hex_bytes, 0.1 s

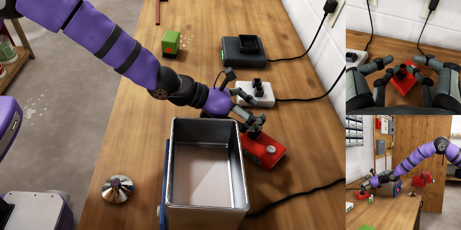R 213 476 424, 93 36 -9, -1 -21 -98, 36, tips 18 -26 131, 18 26 131, -18 14 149, -18 -16 150. Camera 575, 1 74 67, 100 -1 0

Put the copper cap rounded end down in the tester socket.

7DA7F981080B8027FDB5E800800800800800800800800800800800800
